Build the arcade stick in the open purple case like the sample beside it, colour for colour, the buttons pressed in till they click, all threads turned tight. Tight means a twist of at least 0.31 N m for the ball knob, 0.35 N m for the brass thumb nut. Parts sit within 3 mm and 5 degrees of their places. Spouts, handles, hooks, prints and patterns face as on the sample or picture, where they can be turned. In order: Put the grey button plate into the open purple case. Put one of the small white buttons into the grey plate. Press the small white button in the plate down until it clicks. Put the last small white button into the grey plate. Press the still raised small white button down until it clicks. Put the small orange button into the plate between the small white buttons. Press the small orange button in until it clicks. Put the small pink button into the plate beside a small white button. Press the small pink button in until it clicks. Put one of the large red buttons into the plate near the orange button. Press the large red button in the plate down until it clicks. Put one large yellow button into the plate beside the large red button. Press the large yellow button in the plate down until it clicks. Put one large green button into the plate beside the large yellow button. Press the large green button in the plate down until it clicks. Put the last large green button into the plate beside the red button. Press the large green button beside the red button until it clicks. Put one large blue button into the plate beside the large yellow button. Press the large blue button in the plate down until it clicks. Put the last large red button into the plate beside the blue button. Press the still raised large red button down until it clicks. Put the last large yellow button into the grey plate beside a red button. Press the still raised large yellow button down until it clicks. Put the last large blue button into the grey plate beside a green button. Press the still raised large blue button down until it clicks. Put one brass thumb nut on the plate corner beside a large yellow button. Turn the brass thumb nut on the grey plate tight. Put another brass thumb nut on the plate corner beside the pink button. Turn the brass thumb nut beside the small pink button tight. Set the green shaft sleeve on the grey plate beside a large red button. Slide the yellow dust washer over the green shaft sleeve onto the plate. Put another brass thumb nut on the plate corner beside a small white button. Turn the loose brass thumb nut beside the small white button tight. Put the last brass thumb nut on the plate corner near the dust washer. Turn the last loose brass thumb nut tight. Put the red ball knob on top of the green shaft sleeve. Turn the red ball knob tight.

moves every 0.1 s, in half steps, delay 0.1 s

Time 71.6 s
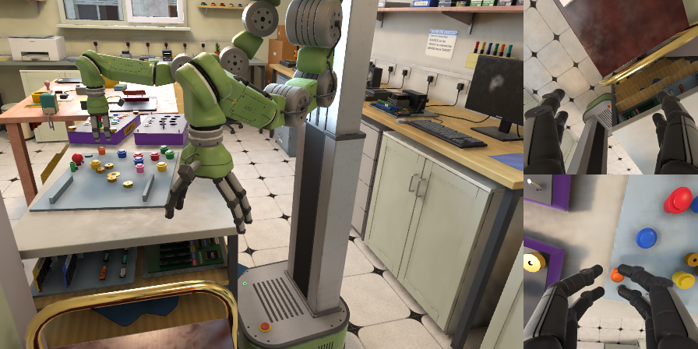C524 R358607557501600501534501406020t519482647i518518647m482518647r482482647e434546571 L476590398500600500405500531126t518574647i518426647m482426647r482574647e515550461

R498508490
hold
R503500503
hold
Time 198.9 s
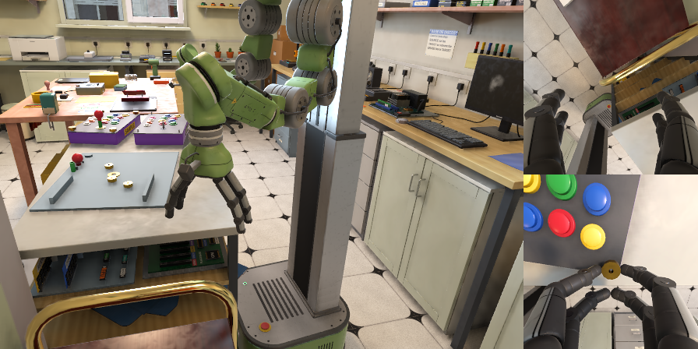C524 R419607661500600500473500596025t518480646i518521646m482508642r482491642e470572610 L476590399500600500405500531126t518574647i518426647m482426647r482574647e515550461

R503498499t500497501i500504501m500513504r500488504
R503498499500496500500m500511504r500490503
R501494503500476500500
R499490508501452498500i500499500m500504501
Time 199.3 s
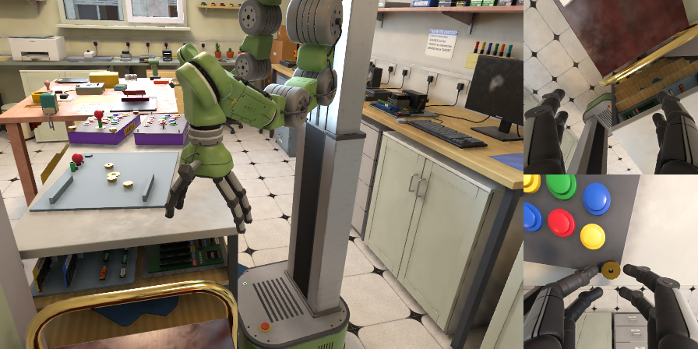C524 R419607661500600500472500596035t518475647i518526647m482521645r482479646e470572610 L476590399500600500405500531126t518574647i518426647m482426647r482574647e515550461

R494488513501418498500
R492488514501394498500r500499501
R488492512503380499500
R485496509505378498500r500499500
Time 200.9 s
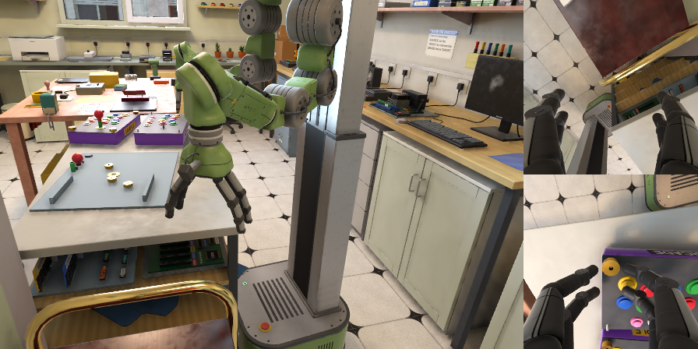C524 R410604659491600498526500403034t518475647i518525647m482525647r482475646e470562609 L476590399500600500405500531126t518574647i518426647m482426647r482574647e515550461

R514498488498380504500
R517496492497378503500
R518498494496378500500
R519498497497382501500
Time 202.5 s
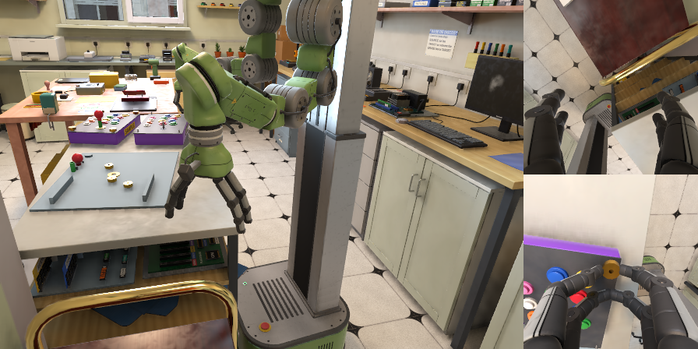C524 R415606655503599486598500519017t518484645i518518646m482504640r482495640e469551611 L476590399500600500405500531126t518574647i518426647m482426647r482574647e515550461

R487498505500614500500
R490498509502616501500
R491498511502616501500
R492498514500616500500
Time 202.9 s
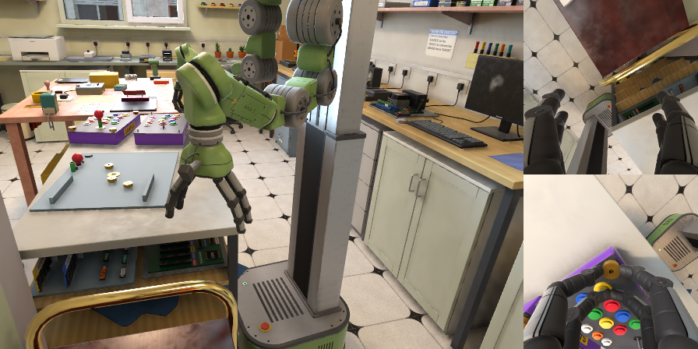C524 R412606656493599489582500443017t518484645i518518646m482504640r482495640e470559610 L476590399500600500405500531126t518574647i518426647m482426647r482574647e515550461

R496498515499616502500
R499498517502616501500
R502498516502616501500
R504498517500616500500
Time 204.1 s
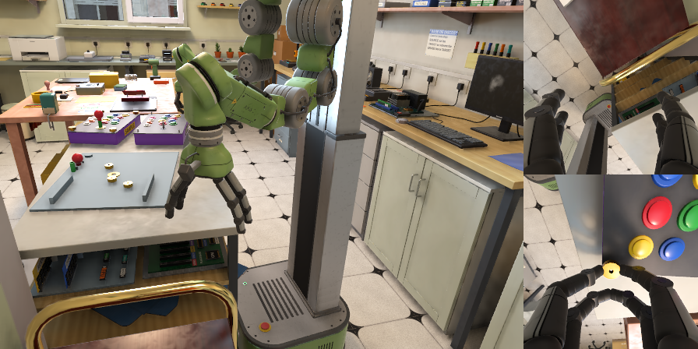C524 R414606664499599514400500493017t519484645i518518646m482504640r482495640e469570608 L476590398500600500405500531126t518574647i518426647m482426647r482574647e515550461

R518498494500616500500
R515498491500616500500
R513498490498612499500t500532481i500452467m500468475r500533475
R510498491498590499500t500512496i500481493m500487494r500513494
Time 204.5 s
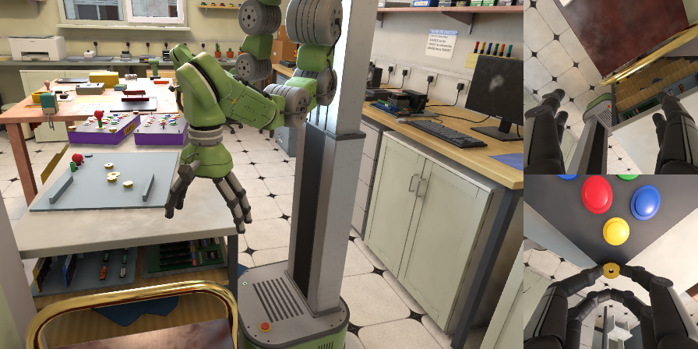C524 R418606663509599511427499568017t519484645i518518646m482504640r482495640e467569609 L476590399500600500405500531126t518574647i518426647m482426647r482574647e515550461

R507498494500564500500t500499500i500500501m500500501r500500501
R506498496500538500500t500499500i500501500m500501500r500499500
R503500497498522499500t500499499i500502500m500501499r500499499
R503500499498510499500t500500499i500502499m500501499r500499499
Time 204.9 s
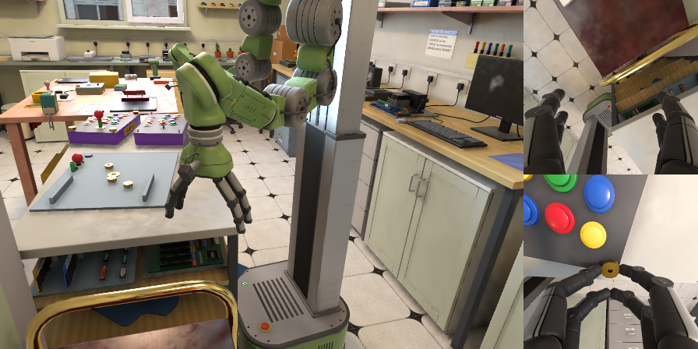C524 R419606661513599505469499595022t519481646i518519647m482506642r482492642e466567610 L476590399500600500405500531126t518574647i518426647m482426647r482574647e515550461

Rt500496500i500505500m500507501r500493501
Rt500494500i500505500m500513503r500489503e507480494
Rt499493501m500515504r500487504e507480494
Rt500497501m500512504r500490504e507480494
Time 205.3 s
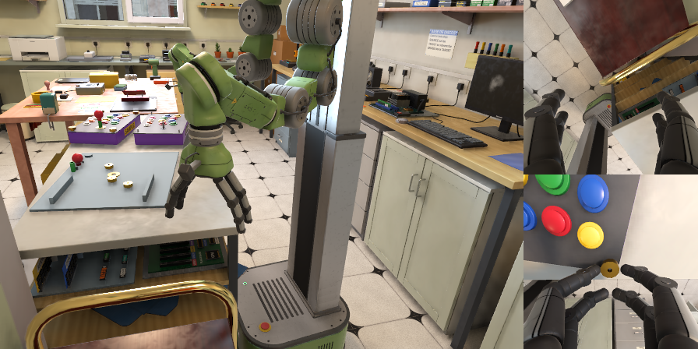C524 R419606661514599504473500596030t519477645i518523646m482511642r482487642e466566611 L476590399500600500405500531126t518574647i518426647m482426647r482574647e515550461

Rt500500501m500508503r500493502e507482494
Rr500496501
hold
R502496501500488500500
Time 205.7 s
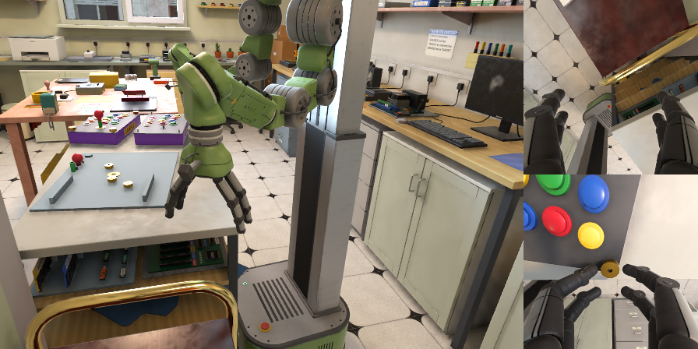C524 R419606661514599503473500596034t519475647i518525646m482523646r482477646e466566611 L476590399500600500405500531126t518574647i518426647m482426647r482574647e515550461

R501494503500466500500m500501500
R499490506500434500500
R495488511500404500500
R491490511500384500500
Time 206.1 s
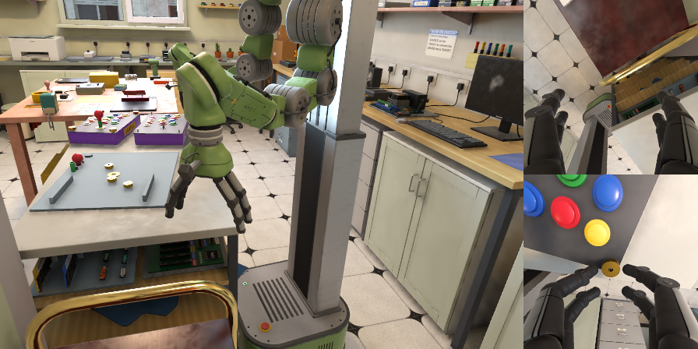C524 R418605662513599506451501587034t519475647i518525646m482524647r482476646e466566610 L476590399500600500405500531126t518574647i518426647m482426647r482574647e515550461

R489496511500378500500
R486498507499378502500
R486498503499378502500
R486498498500378500500
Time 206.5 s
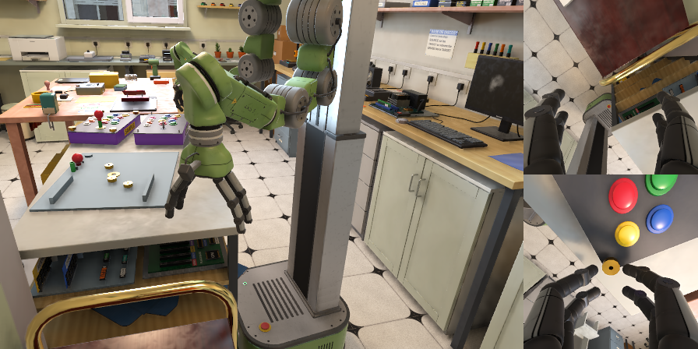C524 R415604664503599513402500521034t519475647i518525646m482525647r482476646e469567608 L476590399500600500405500531126t518574647i518426647m482426647r482574647e515550461

R487498494502378501500
R488500493500378500500
R491500490500378500500
R492500488500378500500
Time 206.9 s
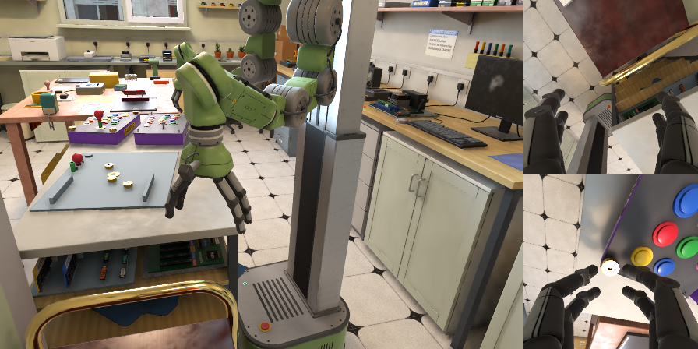C524 R412604663492599511421500439034t519475647i518525646m482525647r482476646e471566607 L476590399500600500405500531126t518574647i518426647m482426647r482574647e515550461

R496500485500378500500
R498498484500378500500
R503498484500376500500
R506498485499376502500
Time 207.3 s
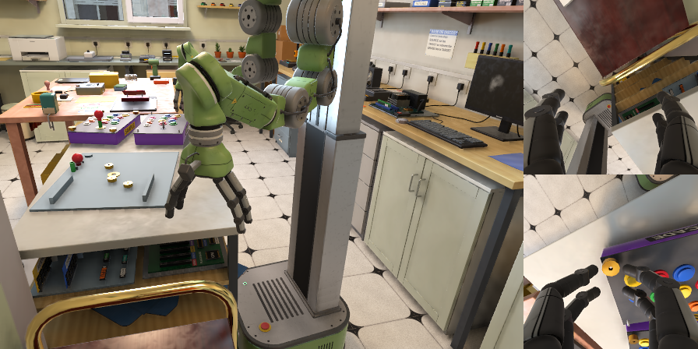C524 R410604660487599501495500400034t519475647i518525646m482525647r482476646e472564608 L476590399500600500405500531126t518574647i518426647m482426647r482574647e515550461

R508498486499376502500
R513498486500378500500
R514498488500378500500
R517498492500378500500
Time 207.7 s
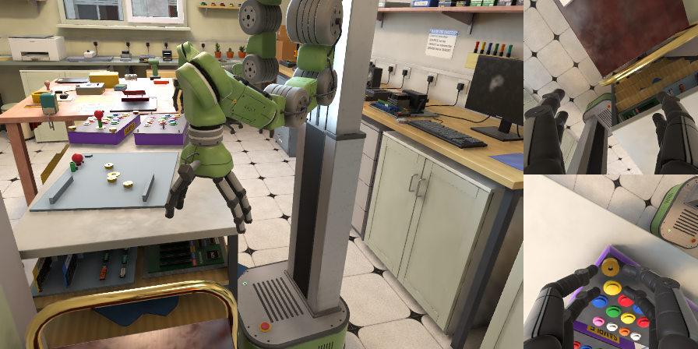C524 R412604656492599489580500441034t519475647i518525646m482525647r482476646e470556610 L476590399500600500405500531126t518574647i518426647m482426647r482574647e515550461

R517498496500376500500
R516500498500392500500
R513504501500420500500
R510508502500450500500t500505500i500495500m500494500r500504500
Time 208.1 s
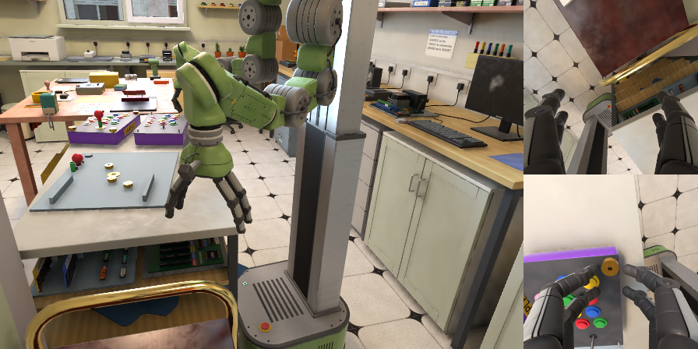C524 R415604655502599486600500510034t519475647i518525646m482525647r482476646e469550611 L476590399500600500405500531126t518574647i518426647m482426647r482574647e515550461

R506508501500474500500t500511500i500489500m500489500r500510500
R504506500502488501500t500511500i500489500m500489500r500511500
Rt500511496i500484495m500484494r500516495
R502502501500500500500t500525486i500465479m500466479r500533480
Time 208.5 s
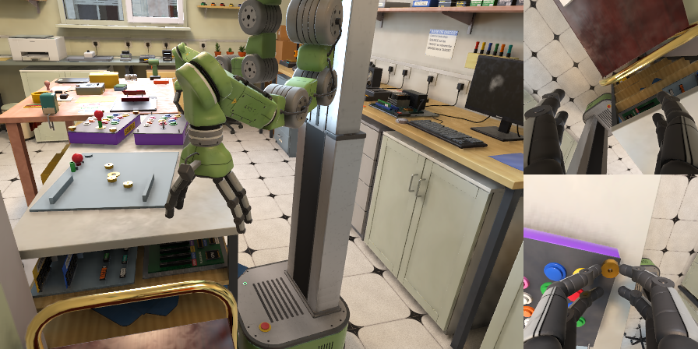C524 R416605656505599487594500534021t519481647i518519647m482517647r482483646e469549611 L476590399500600500405500531126t518574647i518426647m482426647r482574647e515550461

R502502501t500538473i500449459m500455461r500545462
Rt500539473i500449458m500462467r500538467
R500498500500526500500t500540471i500448455m500462466r500539466
R494498499500570500500t499539472m500462467
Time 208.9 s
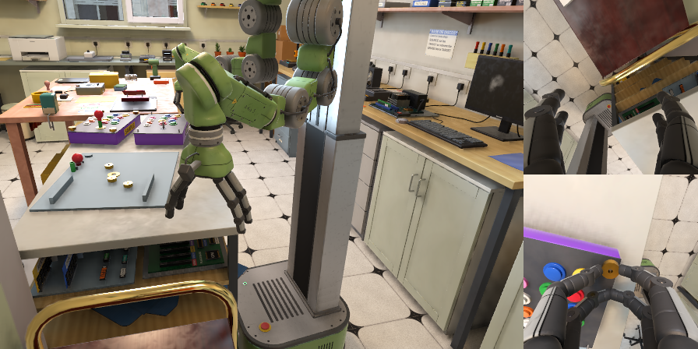C524 R416606656505599487594500534018t519483645i518517645m482504640r482495640e468549611 L476590399500600500405500531126t518574647i518426647m482426647r482574647e515550461

R489498500499602502500
R488498503499616502500
R489498506500618500500
R488498508500618500500
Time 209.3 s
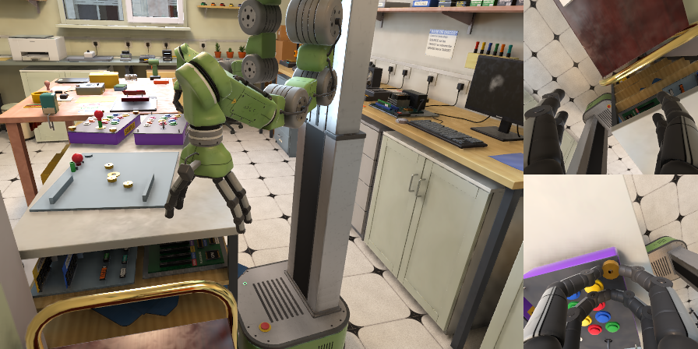C524 R413606656496599486596500473017t517484645i518517645m482504640r482495640e470555611 L476590399500600500405500531126t518574647i518426647m482426647r482574647e515550461

R489498511502616501500
R493498512502616501500
R496498515500616500500
R497498516500618500500
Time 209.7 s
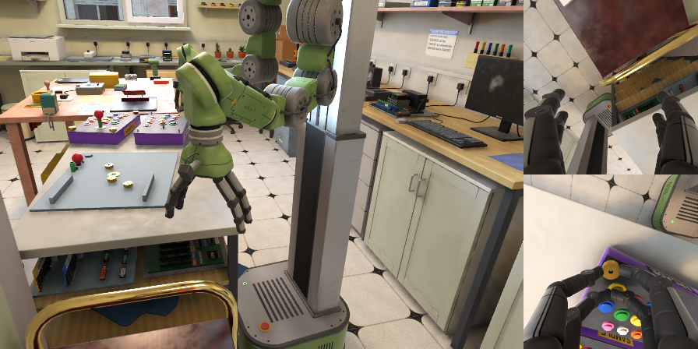C524 R411606658488599494546500411017t517484645i518517645m482504640r482495640e471562609 L476590399500600500405500531126t518574647i518426647m482426647r482574647e515550461

R501498518500618500500
R504498517502618501500
R508498517502616501500t502538473i499447454
R511498515500616500500
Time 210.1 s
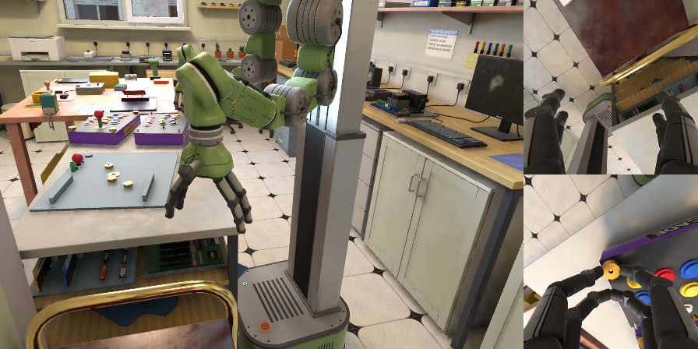C524 R410606661487599505465500406017t517484645i518517645m482504640r482495640e472567608 L476590399500600500405500531126t518574647i518426647m482426647r482574647e515550461

R514498513500618500500
R516498509500618500500
R517498505500616500500
R518498503500616500500
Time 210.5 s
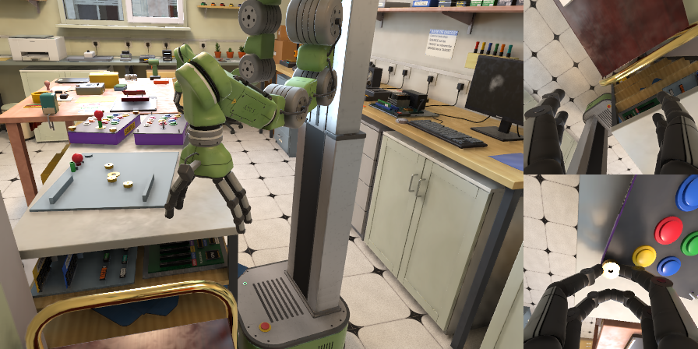C524 R413606664495599513407500462017t520484645i518517645m482504640r482495640e470569607 L476590399500600500405500531126t518574647i518426647m482426647r482574647e515550461

R518498499500616500500
R517498496500616500500
R516498494500618500500
R515498491500616500500
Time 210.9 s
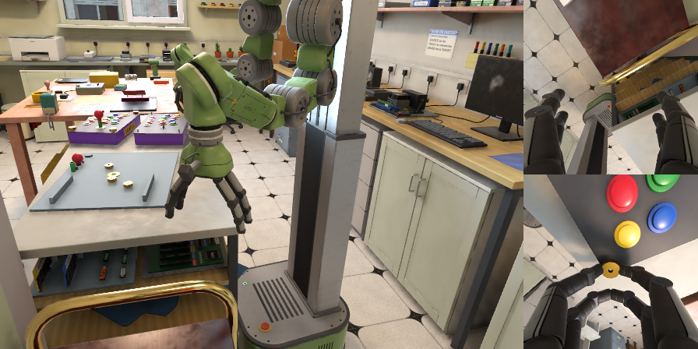C524 R416606664506599513410500543017t520484645i518517645m482504640r482495640e468569608 L476590398500600500405500531126t518574647i518426647m482426647r482574647e515550461

R510498491500602500500t499522489i500467482m500478486r500523486
R508498492498576499500t500501500i500499500m500499500r500501500
R506498496498550499500t500499500i500501500m500501500r500499500
R503500497500530500500t500499500i500501500
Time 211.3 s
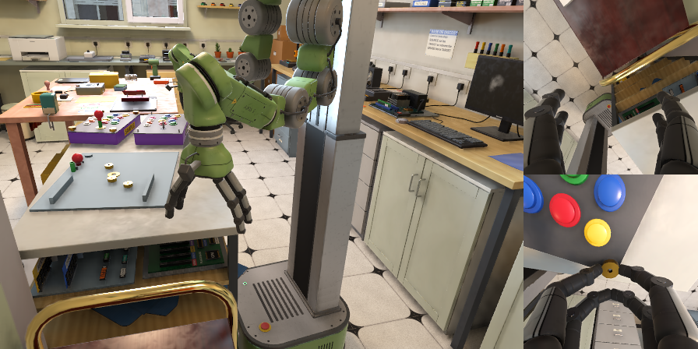C524 R418606662513599506459500591019t520482645i518517646m482505640r482495641e466568610 L476590398500600500405500531126t518574647i518426647m482426647r482574647e515550461

R503500497500516500500t500500499i500502500m500501499r500499499
Rt500499499i500502500m500501500r500499500
Rt500495500i500506500m500510503r500490503
Rt499494501m500513505r500487505
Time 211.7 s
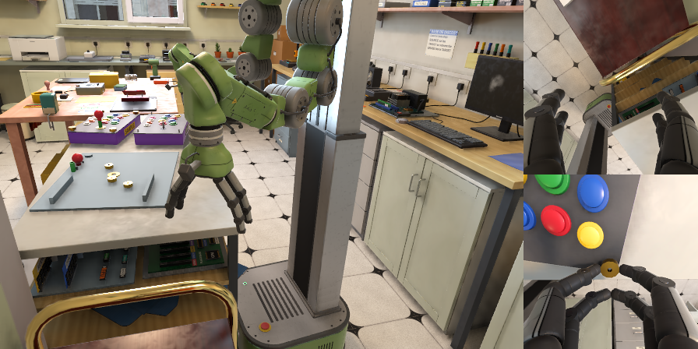C524 R419606661514599504473500596024t520479645i518520646m482507640r482492641e466567611 L476590399500600500405500531126t518574647i518426647m482426647r482574647e515550461

Rm500514505r500486505
R501496503500488500500t499499501i500502501m500510503r500490503
R500492504500466500500m500506502
R499490508500434500500m500504501
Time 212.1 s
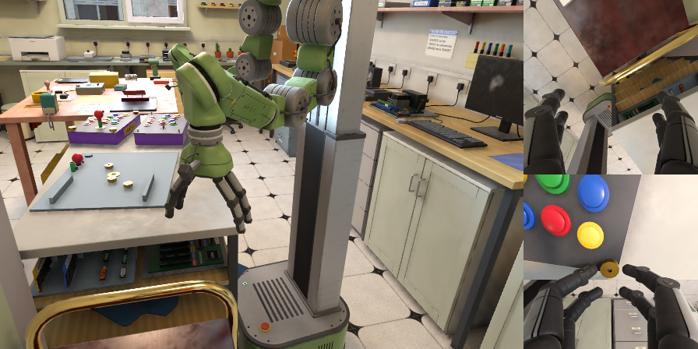C524 R419606661514599504470500595035t519474646i518525646m482521646r482479646e466566611 L476590399500600500405500531126t518574647i518426647m482426647r482574647e515550461

R493490510500402500500r500498500
R489492511500382500500
R487494510500376500500
R486496507499376502500
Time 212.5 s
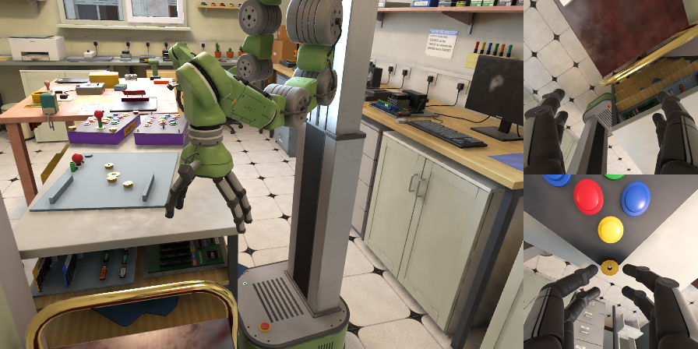C524 R417604663509599511420501560034t519475646i518525647m482524646r482476646e467567609 L476590399500600500405500531126t518574647i518426647m482426647r482574647e515550461

R486498503499376502500
R486500498500376500500
R485500494500376500500
R487498490500376500500
